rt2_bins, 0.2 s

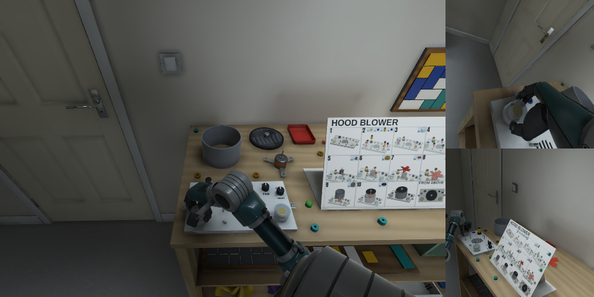R 419 -285 924, 5 1 -100, 100 -2 5, 41, tips 14 19 124, 25 76 125, 7 74 124, -10 43 56, -22 42 51. Base. Head -46 40. Camera 107 -64 1494, 53 -55 -64, -72 -69 0

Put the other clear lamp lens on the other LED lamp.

0 127 128 128 128 128 128 186 129 129 127 128 128 128 128 128 128 128 128 128 128 128 128 128 128 128 128 128
